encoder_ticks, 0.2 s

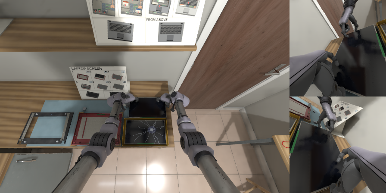R joints 33 -1 40 40 -53 -67, 584 -149 32, 0 9 -100, 64 76 7, 41, tips 13 7 116, 24 83 117, 5 43 74, -11 40 66, -27 38 59. L joints 33 -6 40 35 -51 -64, 583 103 32, 0 -9 -100, -65 76 -7, 41, tips 13 -7 116, 24 -83 117, 5 -43 74, -11 -40 66, -27 -38 59. Torso joints 675. Base. Head 0 64. Camera 222 0 917, 43 0 -90, 0 -100 0
2424,2033,2502,2502,1442,1285,41,13,7,116,24,83,117,5,43,74,-11,40,66,-27,38,59,2419,1981,2505,2443,1470,1323,41,13,-7,116,24,-83,117,5,-43,74,-11,-40,66,-27,-38,59,675,0,0,2048,2048,2779

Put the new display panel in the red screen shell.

2422,2030,2513,2501,1438,1293,37,16,11,115,24,83,117,5,44,73,-11,40,66,-27,38,59,2418,1980,2512,2446,1465,1327,37,17,-10,115,24,-83,117,5,-44,73,-12,-40,65,-27,-37,59,675,0,0,2048,2049,2779
